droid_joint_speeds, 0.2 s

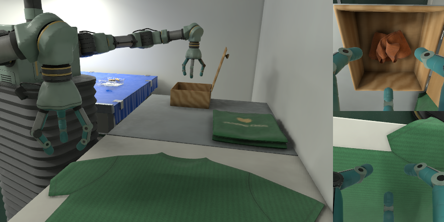R joints 86 47 -72 95 137 -132 12, 516 -287 151, 0 0 -100, 11 99 0, 57, tips 0 -36 147, 32 18 147, -32 19 147. L joints 104 79 -92 55 -138 125 -20, 375 715 163, 0 0 -100, 65 76 0, 92, tips 0 54 146, 47 -27 147, -47 -27 146. Torso joints 306. Base. Camera 992 -638 408, -48 82 -30, 86 51 2

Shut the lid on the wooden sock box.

[0.00, 0.00, 0.00, 0.00, 0.00, 0.00, 0.00, 0.60, 0.000, 0.000, 0.000, 0.000, 0.000, 0.000, 0.000, 0.000, 0.000, 0.00, 0.00, 0.00, 0.02, 0.00, 0.01, 0.01, 0.35, 0.000, 0.000, 0.000, 0.000, 0.000, 0.000, 0.000, 0.000, 0.000, 0.000, 0.000, 0.000, 0.00]
